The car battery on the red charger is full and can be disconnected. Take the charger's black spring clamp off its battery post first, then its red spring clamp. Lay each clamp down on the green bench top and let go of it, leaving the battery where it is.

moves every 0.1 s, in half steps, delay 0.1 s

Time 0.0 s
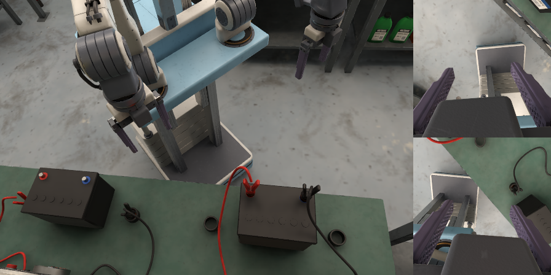C561 R454638319500600500421500438080e433567388 L555653377500600500421500438080e513568433

hold
L499502492500502500500
L500508479498508499500
L500514457496516499500
L501522438496522499500
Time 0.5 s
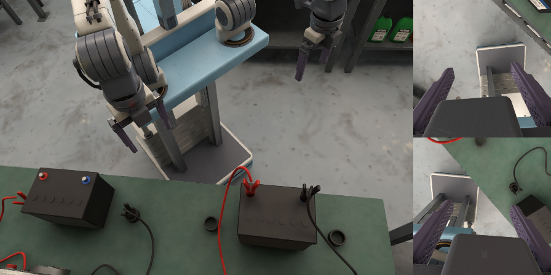C561 R454638319500600500421500438080e432567388 L555654374500600500420500440080e513568432

L501528416493530499500
L501536398491536498500
L502540385490540496500
L501542379490542496500
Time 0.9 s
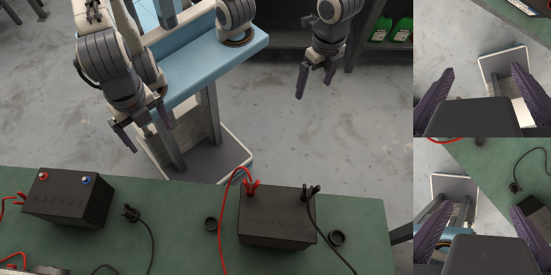C561 R454638319500600500421500438080e432567388 L555659359501600496410499457080e518570423

L501542377490544496500
L500542375489544498500
L500546375489544498500
L501552377489544498500
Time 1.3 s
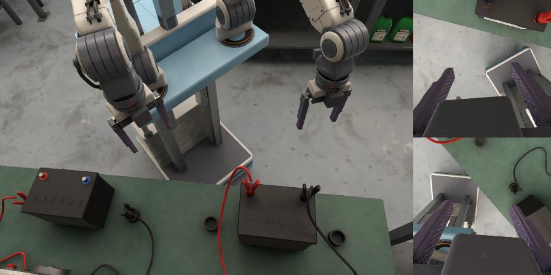C561 R454638319500600500421500438080e432567388 L555667337500599490402498482080e524577408

L500564384490540496500
L501576395491534498500
L500584415491526498500
L498584438494518498500
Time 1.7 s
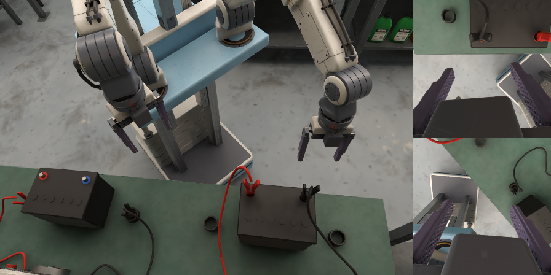C561 R454638319500600500421500438080e432567389 L555679318498599485400499506080e528588392

L499572459496512499500
L498558475
L501538487
L500520494
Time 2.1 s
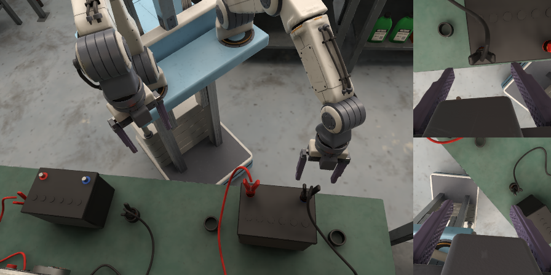C561 R454638319500600500421500438080e432567388 L555691310498599483401500513080e531597383

hold
L500500500
hold
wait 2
L500514497
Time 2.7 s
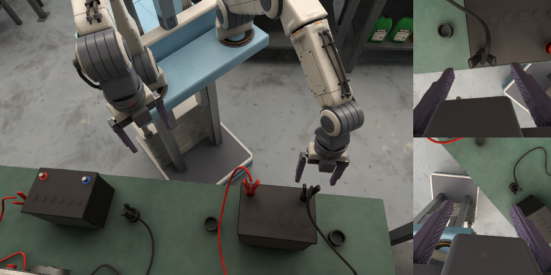C561 R454638319500600500421500438080e432567388 L555693310498599483401500513080e531598382

L500528494
L498542493
L498546493
L500540494
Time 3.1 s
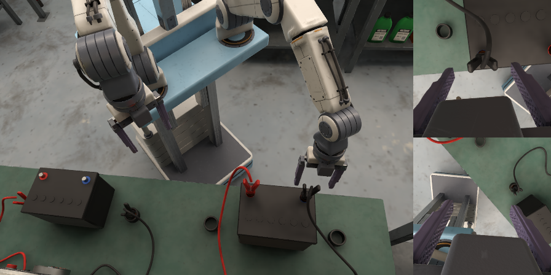C561 R454638319500600500421500438080e432567388 L555698309498599483401500513080e531600381

L501530496
L500520497
L500514497
L498510499
